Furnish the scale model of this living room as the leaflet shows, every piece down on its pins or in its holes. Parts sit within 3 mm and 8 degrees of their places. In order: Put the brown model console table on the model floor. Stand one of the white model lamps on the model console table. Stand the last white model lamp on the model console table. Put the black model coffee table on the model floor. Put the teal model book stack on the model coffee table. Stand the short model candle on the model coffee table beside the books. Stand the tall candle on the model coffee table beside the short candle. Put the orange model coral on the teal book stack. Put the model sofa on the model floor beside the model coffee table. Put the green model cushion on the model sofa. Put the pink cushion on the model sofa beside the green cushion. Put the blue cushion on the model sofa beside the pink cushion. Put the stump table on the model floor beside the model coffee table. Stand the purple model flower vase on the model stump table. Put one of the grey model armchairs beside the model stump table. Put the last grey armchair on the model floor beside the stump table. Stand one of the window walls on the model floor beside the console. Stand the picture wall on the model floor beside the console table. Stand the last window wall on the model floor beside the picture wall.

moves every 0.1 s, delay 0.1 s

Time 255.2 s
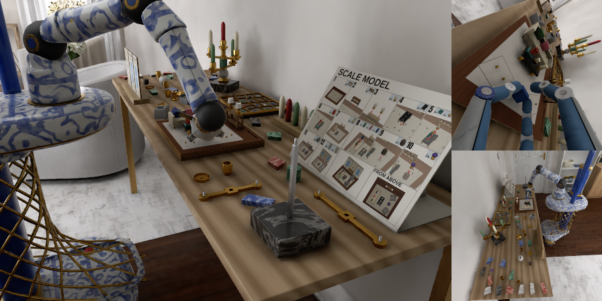C525 R482603514486546588577449539023t500481646i512507645m478513647e448512490

R500507499500499502500t500503499i501500501m503496499
R500507499t500502499i502501501m502496499
R500506498499499501500i503502501m501496499
R500504498t500501499m501497499
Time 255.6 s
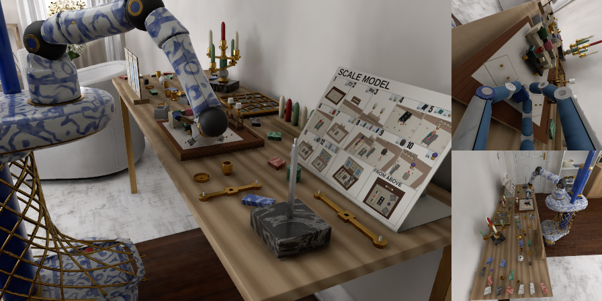C525 R482606513484546587578451540023t500481646i512507645m478514647e449516491

R500502498t500501500i502501501
R500502497t500503499i499500500m503496499
R501501497t500505498i496498499m505494498
R501501498t500506498
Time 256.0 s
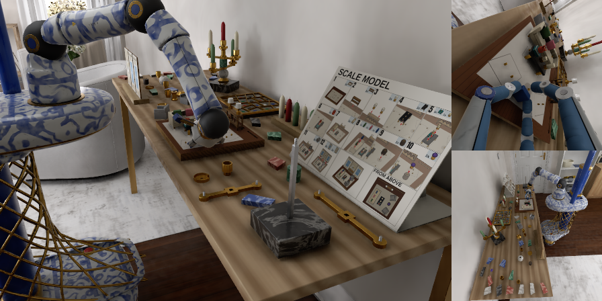C525 R482607512483546587577452541025t500481646i514508645m478514646e450517491

R500501498t500504498i498499499m504495498
Rt500503499i501500500m502495499
Rt500502499i502501501m501496499
Ri503502501
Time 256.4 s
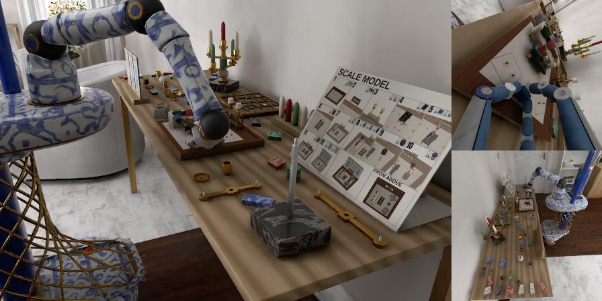C525 R482607512483546587577452541022t500481646i511507644m479514647e449518490

Rt500501500m501497500
Ri502501501
Rt500501500m501498500
Rt500501500i500499500m500499500
Rt500500499i499500500m500500499
Rt500499499i500500499m499500499
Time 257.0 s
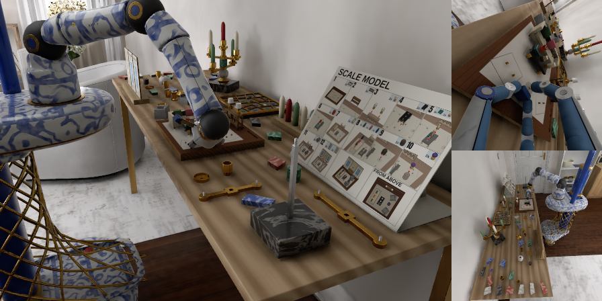C525 R482607512483546587577452541025t500481646i514508646m478514647e449518490

Rt500498500i501501500m498501500
Rt500497500i503502500m497501500
Rt500493500i507504500m494502500
Rt500491500i510506501m494502500
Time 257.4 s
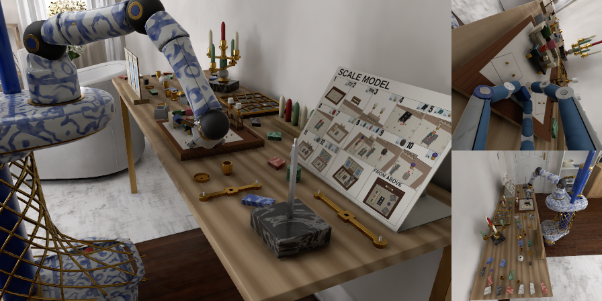C525 R482607512483546587577452541028t500479646i515509645m477515647e449518490

Ri509505501m497501500
Ri507504501m500499500
Rm502498500
hold
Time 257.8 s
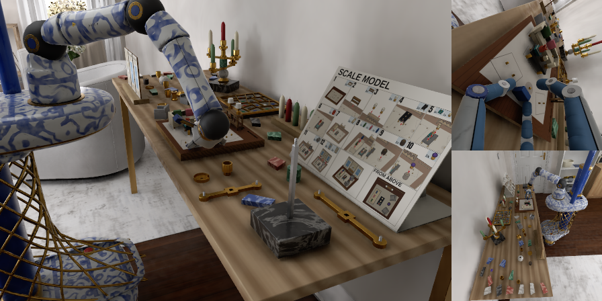C525 R482607512483546587577452541044t500470646i524514646m472517647e449518490

hold
R500497500
R500494500
R500488500
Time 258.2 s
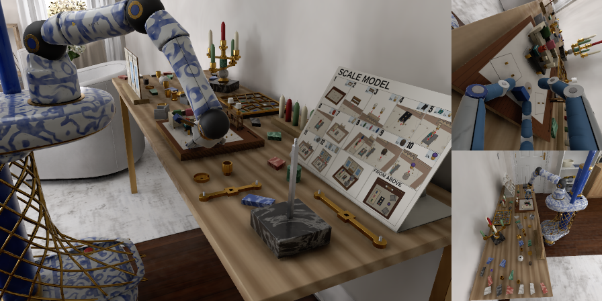C525 R482607512483546587577452541045t500470646i526515646m474515647e449518490

R500482500499499499500
R500480501496499497500
R501482501493499495500
R501487501490497494500
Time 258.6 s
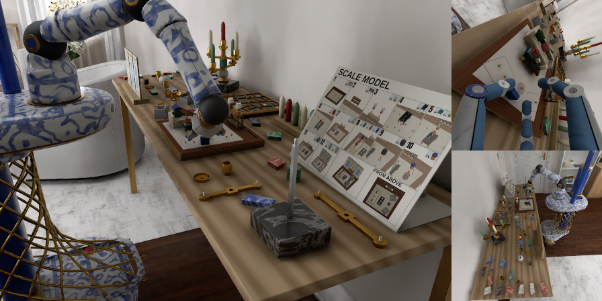C525 R482599512484551585576451544044t500470646i526515646m474515647e448510492

R500493501487496493500
R500496502485496492500
R501496502485495491500
R501497502485495492500
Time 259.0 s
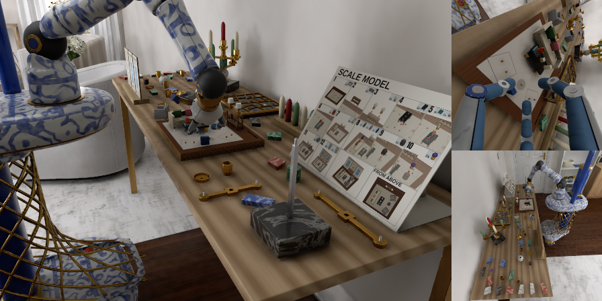C525 R482597512487568572567453557045t500470646i526515646m474515647e445498499

R501497502485495493500
R501497502484494493500e490480527
R501498502484494493500
R500498502484494493500
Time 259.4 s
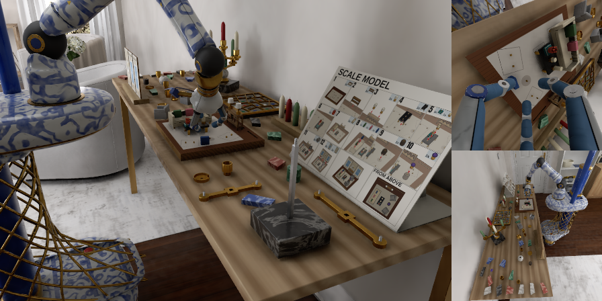C525 R483596512490584553557461573045t500470646i526515646m474515647e440488510

R501498502484494493500
R501498502484494494500
R501498503484493495500
R500498502484493495500
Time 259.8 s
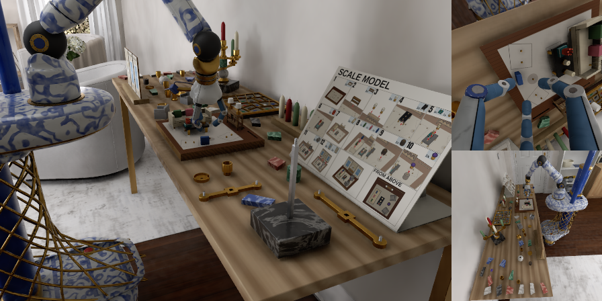C525 R483596512495595530546476585045t500470646i526515646m474515647e435481520

R500498502484493495500
R501497502485494496500
R501498502488495497500
R501499501491497498500
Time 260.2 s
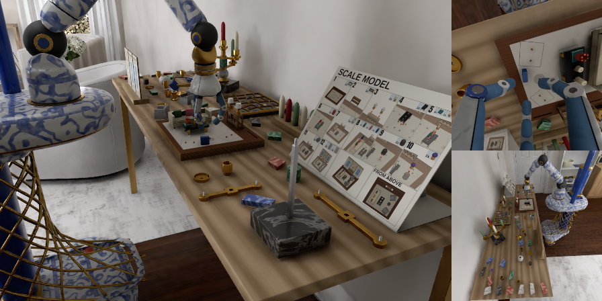C525 R484595513499600507536493593045t500470646i526515646m474515647e430478531

R500500501494498499500
hold
R500500500
hold
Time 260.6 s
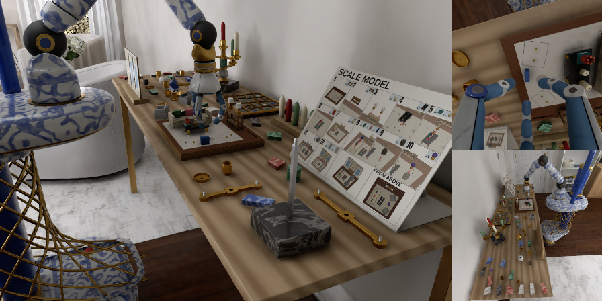C525 R484595513501600500534500594045t500470646i526515646m474515647e428477536

hold
R500507501t500502500i498499500m502499500
R500515501500499500500t500504500i496498500m504498500e507509504
R500522501
R500525501t500504500i496497500m504498500
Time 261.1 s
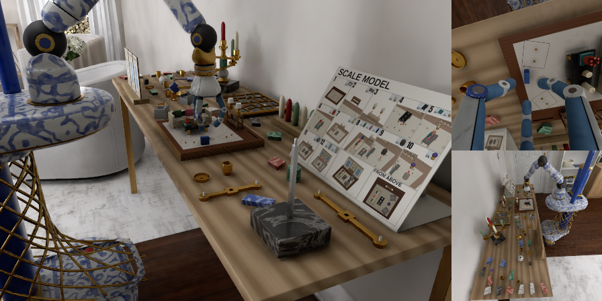C525 R484598513500600500533500594041t500472646i525515647m475514647e430480537

R500520500t500504500i496497500m504497500
R500513500i496497500m504498500
R499506500t500499501i499500500m501499500
Rt500507497i490494495m510494495
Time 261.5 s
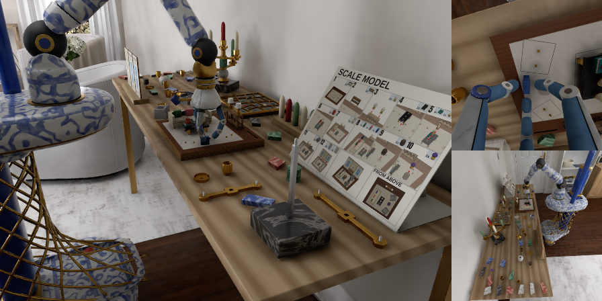C525 R484607513500600500533500594031t500476646i520511647m480512647e434484536

Rt500501500i499500500m501499500
Rt500506498i493496497m507496497
Rt500498501i503502502m498502502
Rt500504502i499499502m501499502
Rt500507502i500500502m500500502
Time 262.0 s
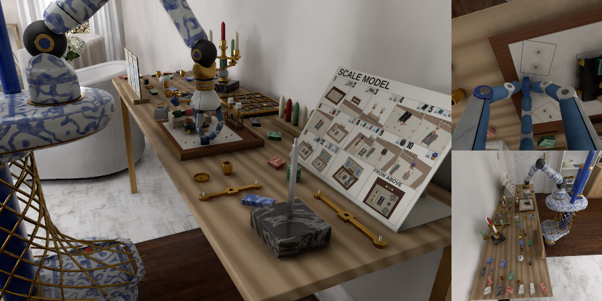C525 R484608513500600500533500594019t500480645i515508644m486508644e435484536

Rt500503501i498499501m503498501
Rt500505500i496498500m504498500
Rt500502499i498499499m502499499
Rt500505498i496498498m504498498
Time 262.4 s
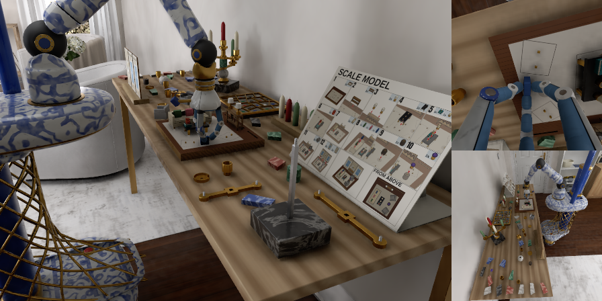C525 R484608513500600500533500594016t500485647i514508647m486508647e435484536

hold
Ri496497498m504498498
Rt500504499
hold
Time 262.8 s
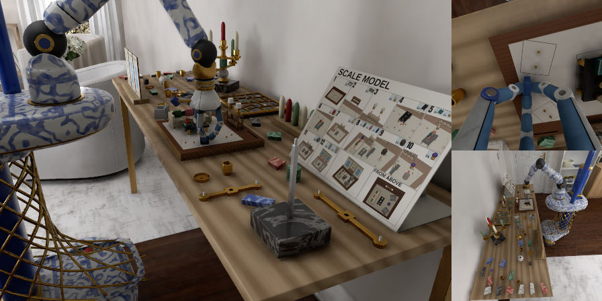C525 R484608513500600500533500594013t500487646i513508646m488507646e435484536

hold
R500497500
R501494500
R500488502500499500500
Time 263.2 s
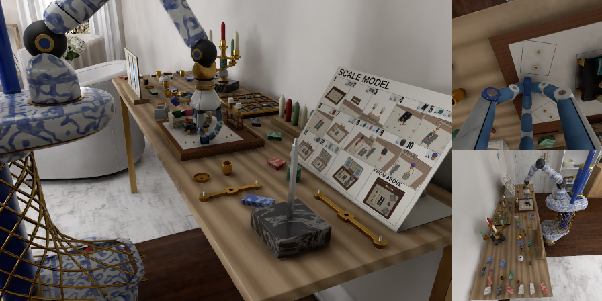C525 R484607513500600500533500594012t500487647i513508646m488507646e434484536

R499482505
R498476511500499500500
R498473518499498500500
R496473528500497500500
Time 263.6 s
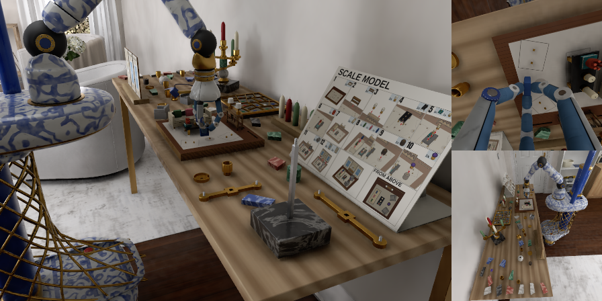C525 R484599516501600500532500595012t500487647i513508646m488507646e430480537

R495475535500496500500e478488516
R494477539500496501500e479490518
R494479541500496501500e481492515
R495486541500495500500e484495514
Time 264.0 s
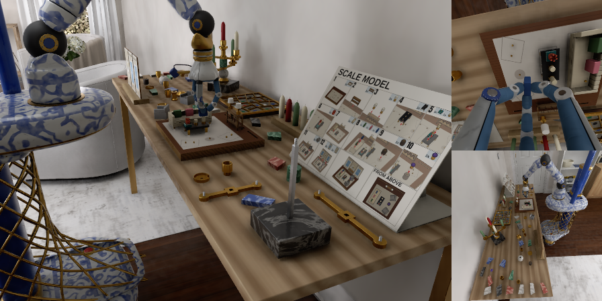C525 R482588530501600500527500596012t500487647i513508646m488507646e420474544

R495493542500495500500e487499514
R494500544500495500500e491503516
R494507544500495500500e495506518
R494511540501495500500e498509517
